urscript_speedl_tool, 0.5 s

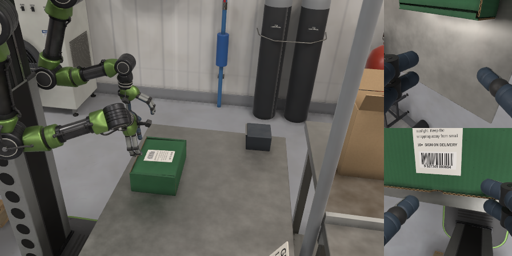R -197 779 1152, 19 95 25, -2 26 -96, 64, tips 0 -39 146, 12 41 147, -12 44 146. L -194 768 1371, 57 82 -9, -81 58 12, 59, tips 0 39 146, 12 -38 147, -12 -38 147. Base. Camera 943, 1 52 85, 100 -1 0

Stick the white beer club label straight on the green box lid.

speedl(in_tool([-0.052, 0.078, -0.065, -0.43, 0.23, 0.08]), a=5) # right
rq_move(132) # right
set_thumb([0.000, 0.000, 0.000]) # right
set_index([0.000, 0.000, 0.000]) # right
set_middle([0.000, -0.002, -0.001]) # right
speedl(in_tool([0.000, 0.000, -0.001, 0.00, 0.00, 0.00]), a=5) # left
rq_move(134) # left
set_thumb([0.000, 0.000, 0.000]) # left
set_index([0.000, 0.000, 0.000]) # left
set_middle([0.000, 0.000, 0.000]) # left
set_base([0.000, 0.000, 0.000])
